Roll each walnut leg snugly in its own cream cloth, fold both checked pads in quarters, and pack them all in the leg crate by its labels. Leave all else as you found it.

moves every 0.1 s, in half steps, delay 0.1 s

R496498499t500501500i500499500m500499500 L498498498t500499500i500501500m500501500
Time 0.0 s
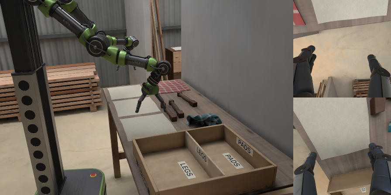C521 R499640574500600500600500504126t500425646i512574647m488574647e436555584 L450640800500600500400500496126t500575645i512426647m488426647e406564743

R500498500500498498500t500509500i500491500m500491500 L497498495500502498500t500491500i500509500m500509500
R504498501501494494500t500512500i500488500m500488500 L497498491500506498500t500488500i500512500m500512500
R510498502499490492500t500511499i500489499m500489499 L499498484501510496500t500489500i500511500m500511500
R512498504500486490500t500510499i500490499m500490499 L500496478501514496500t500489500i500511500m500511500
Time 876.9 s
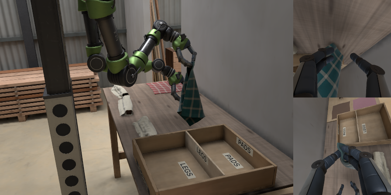C521 R549578564534575443407520470000t500493646i512506647m488505647e470578527 L547636605535581453590485542040t500529645i512472647m488472646e426582611

hold
hold
hold
hold
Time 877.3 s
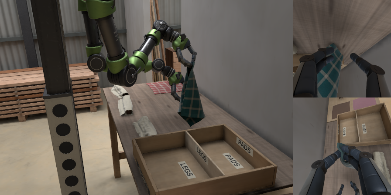C521 R549578564534575443407520470000t500493646i512506647m488505647e470578527 L547636605535581453590485542040t500529645i512472647m488472646e426582611

hold
hold
hold
hold
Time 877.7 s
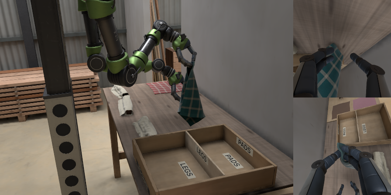C521 R549578564534575443407520470000t500493646i512506647m488505647e470578527 L547636605535581453590485542040t500529645i512472647m488472646e426582611

hold
hold
hold
hold
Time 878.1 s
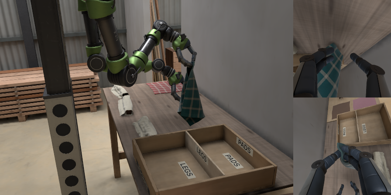C521 R549578564534575443407520470000t500493646i512506647m488505647e470578527 L547636605535581453590485542040t500529645i512472647m488472646e426582611

hold
hold
hold
R499498497 L496498498498498499500
R501496498500502500500 L492498499
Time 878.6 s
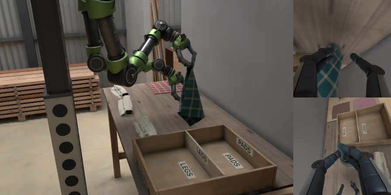C521 R549578564534575443407520470000t500493646i512506647m488505647e470578527 L547636605535581453590485542040t500529645i512472647m488472646e426582611

R500494500502506501500 L489496500497494501500
R501494503504508502500 L486496498497492501500
R502496505504512502500 L483494499496488500500
R503496508504514500500 L478494500496486500500
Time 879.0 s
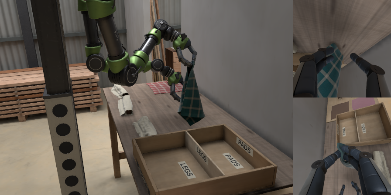C521 R550577564533575443406520472000t500493646i512506647m488505647e471577528 L545636605536580453588486545040t500529645i512472647m488472646e425582611

R505494509504518500500 L477496499496484500500
R505494509506518500500 L473496498496482500500
R504494510506520500500 L472496499493482501500
R504494510506520500500 L470496499493482501500
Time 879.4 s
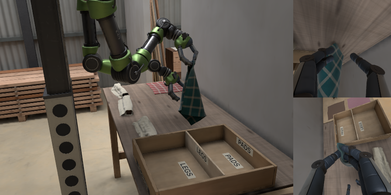C521 R551577566527577442404520481000t500493646i512506647m488505647e474576532 L542635605540579454584488553040t500529645i512472647m488472646e420582610

R504494510506520500500 L473496498493482501500
R505494509507520503500 L473496498493480501500
R507494509507520503500 L476496496494480500500
R507494509508522501500 L476498496494480500500
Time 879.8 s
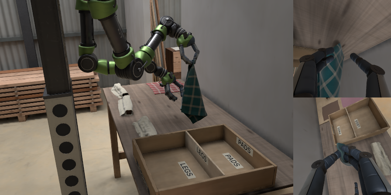C521 R551576568520579442402520493000t500493646i512506647m488505647e477573536 L538635605545577455578491562040t500529645i512472647m488472646e414581610

R507494509506522500500 L476498495494480500500
R505494509506522500500 L474500494494482500500
R505494509506520500500 L476500490494482500500
R505494509506520500500 L477500488494480498500
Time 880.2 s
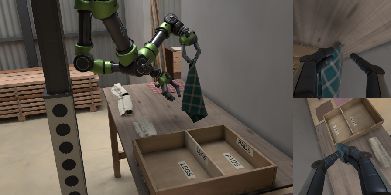C521 R553576570512581443402519506000t500493646i512506647m488505647e482570540 L534635605550576458570494571040t500529645i512472647m488472646e409580610

R505494509506520502500 L476502484494480498500
R507494509506520502500 L478502480494480498500
R505494509506522502500 L479502476494480498500
R505494509508522501500 L480502475494480498500
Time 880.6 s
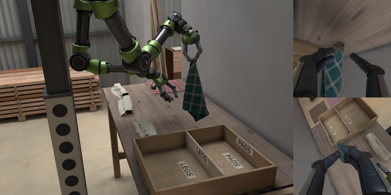C521 R554575572504583445403517518000t500493646i512506647m488505647e485567544 L530635603555574461562495578040t500529645i512472647m488472646e404579611

R505494509508522501500 L479502472494480498500
R505494509506520500500 L479502472494480498500
R506494507506518500500 L484502472494482498500
R506494507506518500500 L485504474496484498500
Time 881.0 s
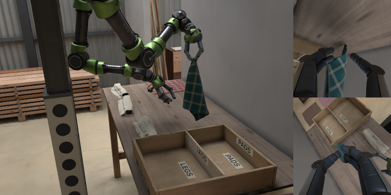C521 R555574574497585448406516531000t500493646i512506647m488505647e489564547 L527636599560572465552497585040t500529645i512472647m488472646e401578615

R505496504506514500500 L486504475496486498500
R503496503504512502500 L489502478496488498500
R501496503502510501500 L492502484
R499498502502508501500i500489495 L492500488498494499500
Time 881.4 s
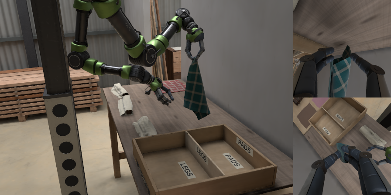C521 R556574575492587451409514540000t500493646i512506647m488505647e492562549 L525636595564571469545499590040t500529645i512472647m488472646e400578618

L495500491
R498498499
hold
hold
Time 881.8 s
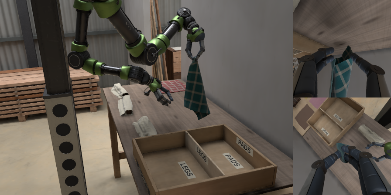C521 R556574576490587452411513543000t500493646i512506647m488505647e493561550 L525637594565570470542500591040t500529645i512472647m488472646e401578619

hold
hold
hold
hold
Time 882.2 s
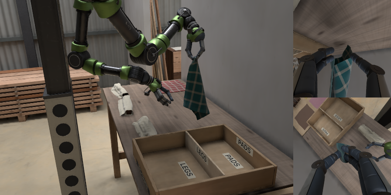C521 R556574576490587452411513543000t500493646i512506647m488505647e493561550 L525637594565570470542500591040t500529645i512472647m488472646e401578619

hold
hold
hold
hold
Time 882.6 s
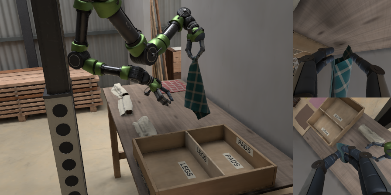C521 R556574576490587452411513543000t500493646i512506647m488505647e493561550 L525637594565570470542500591040t500529645i512472647m488472646e401578619

hold
R498498495 L497500497
hold
hold
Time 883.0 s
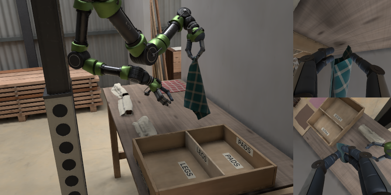C521 R556574576490587452411513543000t500493646i512506647m488505647e493561550 L525637594565570470542500591040t500529645i512472647m488472646e401578619

R497498497
L499498497
hold
hold
hold
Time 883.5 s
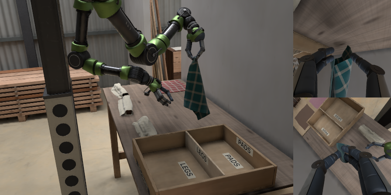C521 R556573575490587452411513543000t500493646i512506647m488505647e493561549 L525637594565570470542500591040t500529645i512472647m488472646e401578619

hold
hold
hold
hold
hold
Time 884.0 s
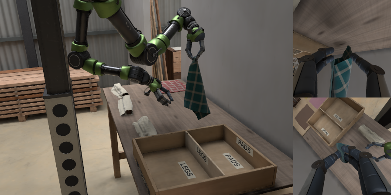C521 R556573575490587452411513543000t500493646i512506647m488505647e493561549 L525637593565570470542500591040t500529645i512472647m488472646e401578619

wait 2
L502498494t500497500i500503500m500503500
L506498490498504499500i500502500m500502500
L513496484499506497500t500494499i500505499m500504499
L517494479497510497500t500499500i500501500m500501500
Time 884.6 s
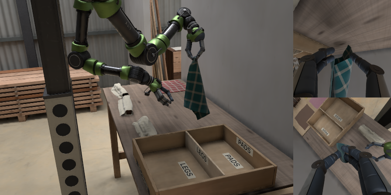C521 R556573575490587452411513543000t500493646i512506647m488505647e493561549 L525636593565570470543500590036t500527645i512474647m488474646e401578619

L521492474498512495500t500496499i500503499m500503499
L524492473498512495500t500499500i500501500m500502500
L524494473498512495500t500498500m500501500
L524494473498512495500t500495499i500504500m500503500
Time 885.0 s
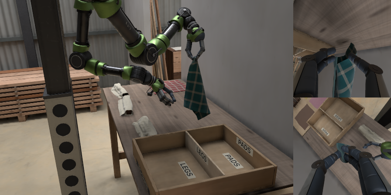C521 R556573575490587452411513543000t500493646i512506647m488505647e493561549 L529636589564568465548500588030t500523645i512476646m488476646e404579618

L523494475496512494500t500499500i500500501m500500501
L523492475496512494500t500502501
L520494478498510495500
L514496482499508497500
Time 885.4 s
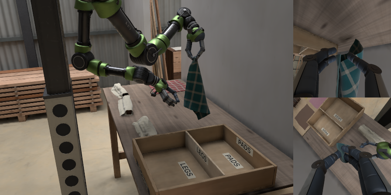C521 R556573575490587452411513543000t500493646i512506647m488505647e493561549 L533635585564565459554500584028t500522645i512477647m488477647e407580617

L507496488
hold
hold
hold
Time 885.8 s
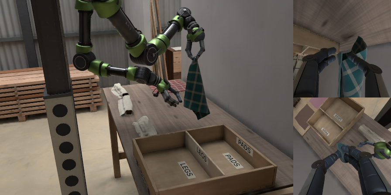C521 R556573575490587452411513543000t500493646i512506647m488505647e493561549 L535634583563564457557500582030t500524646i512477647m488477647e409580616

L499498497497500497500
L499500497496500494500
L501500498494500489500
L502500496493500486500
L504500495491500485500
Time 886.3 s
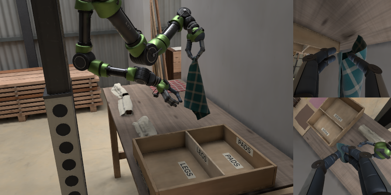C521 R556573575490587452411513543000t500493646i512506647m488505647e493561549 L535634583565562455557500582030t500524646i512477647m488477647e408580616

L507500492489500485500
L510500491489500485500
L511500489489500485500
L514498486489500485500
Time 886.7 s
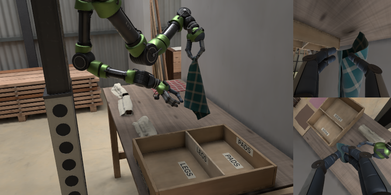C521 R556573575490587452411513543000t500493646i512506647m488505647e493561549 L537634582570553452557500582030t500524646i512477647m488477647e408580616

L518498483491500485500
L524498478492500488500
L528500475493500491500
L527500476494500493500
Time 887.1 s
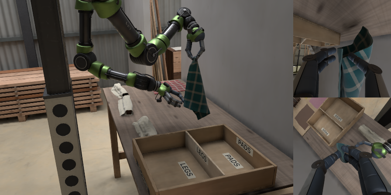C521 R556573575490587452411513543000t500493646i512506647m488505647e493561549 L540634580574544449557500582030t500524646i512477647m488477647e410580616

L521500480498500495500
L512498487
hold
hold
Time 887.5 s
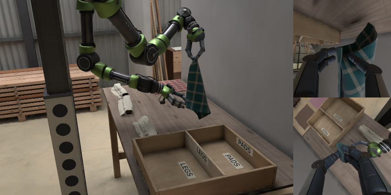C521 R556573575490587452411513543000t500493646i512506647m488505647e493561549 L544634576575541448557500582030t500524646i512477647m488477647e415581615

hold
Lt500497500i500503500m500503500
Lt500494500i500506500m500506500
hold
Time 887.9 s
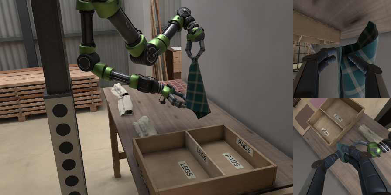C521 R556573575490587452411513543000t500493646i512506647m488505647e493561549 L544634576575541448557500582029t500523646i512477647m488477647e415581615

Lt500494500i500506500m500506500
Lt500494500i500506500m500506500
Lt500494500i500506500m500506500
Lt500494500i500506500m500506500
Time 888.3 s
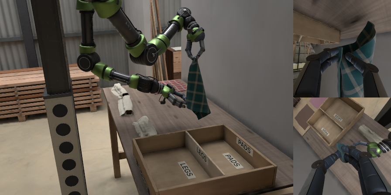C521 R556573575490587452411513543000t500493646i512506647m488505647e493561549 L544634576575541448557500582014t500516646i512484647m488484647e415581615

Lt500494500i500506500m500506500
Lt500494500i500506500m500506500
Lt500494500i500506500m500506500
Lt500494499i500506499m500506499
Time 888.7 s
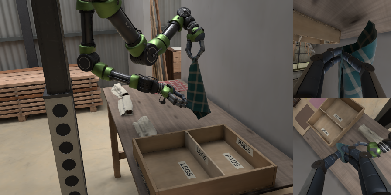C521 R556573575490587452411513543000t500493646i512506647m488505647e493561549 L544634576575541448557500582000t500509646i512491647m488491647e415581615

Lt500494499i500507499m500507499
Lt500497499i500502499m500504499
Lt500493497i500505498m500507497
Lt500489494i500508496m500511495
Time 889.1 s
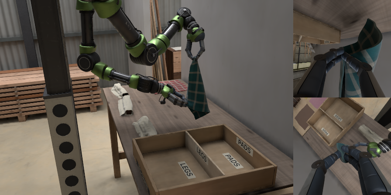C521 R556573575490587452411513543000t500493646i512506647m488505647e493561549 L544634576575541448557500582000t500506646i512496647m488493648e415581615

Lt500487494i500509496m500512495
Lt500488494m500512495
hold
hold
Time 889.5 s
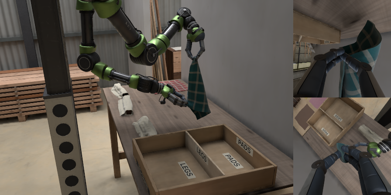C521 R556573575490587452411513543000t500493646i512506647m488505647e493561549 L544634576575541448557500582000t500503645i512497646m488496647e415581615

hold
hold
hold
hold
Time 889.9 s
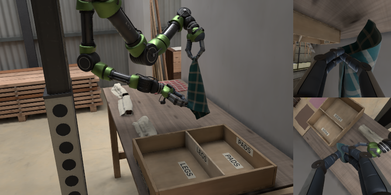C521 R556573575490587452411513543000t500493646i512506647m488505647e493561549 L544634576575541448557500582000t500503645i512497646m488497647e415581615

hold
hold
hold
hold
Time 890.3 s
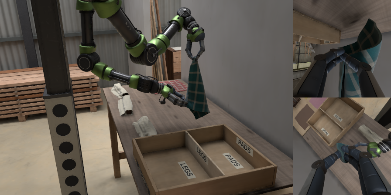C521 R556573575490587452411513543000t500493646i512506647m488505647e493561549 L544634576575541448557500582000t500503645i512497646m488497647e415581615

hold
hold
L497502497500498500500t500491495m500507496
L497504497500496500500t500498498i500501498m500501498
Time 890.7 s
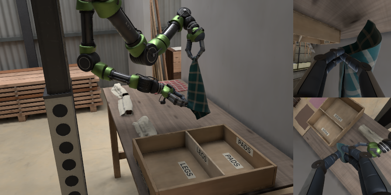C521 R556573575490587452411513543000t500493646i512506647m488505647e493561549 L544634576575541448557500582000t500503645i512497646m488497647e415581615

L496504494500494500500t500510500i500491500m500491499
L496506494500492500500t500516501i500486500m500486500
L496506494500492500500i500487501
L497506497500492500500
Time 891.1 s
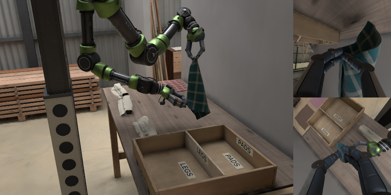C521 R556573575490587452411513543000t500493646i512506647m488505647e493561549 L544635576577541450554500584003t500511645i512491646m488490646e415581615

hold
hold
hold
hold
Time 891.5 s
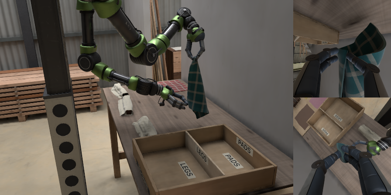C521 R556573575490587452411513543000t500493646i512506647m488505647e493561549 L544635576578541453551500586019t500519646i512483647m488482647e416581615

hold
hold
hold
hold
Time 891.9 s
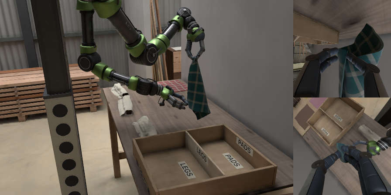C521 R556573575490587452411513543000t500493646i512506647m488505647e493561549 L544635576578541453551500586020t500519646i512482647m488482647e416581615

L497500501500504500500t500503500i500497500m500497500
L496498505500510500500
L494498510502518501500i500497500m500497500
L492498514502524501500
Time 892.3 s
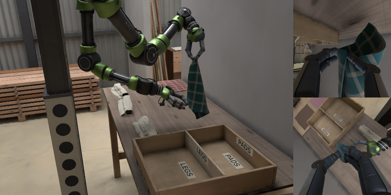C521 R556573575490587452411513543000t500493646i512506647m488505647e493561549 L544636576577541451553500585023t500521646i512481647m488480647e415581615

L491498518501528503500
L491498518501528503500
L492496514501526503500
L495494511503520499500
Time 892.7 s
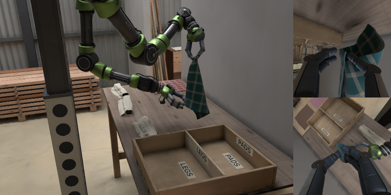C521 R556573575490587452411513543000t500493646i512506647m488505647e493561549 L542636579569543441565501576026t500522646i512479647m488479647e413581614

L497492507503514499500
L498494506503510499500
hold
L497498501501504498500
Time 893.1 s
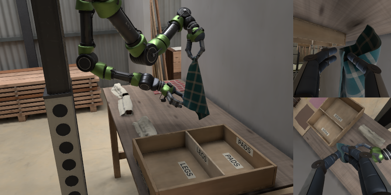C521 R556573575490587452411513543000t500493646i512506647m488505647e493561549 L542635580563543435572500570026t500522646i512479647m488479647e413581613

hold
L498498499500502500500
hold
hold
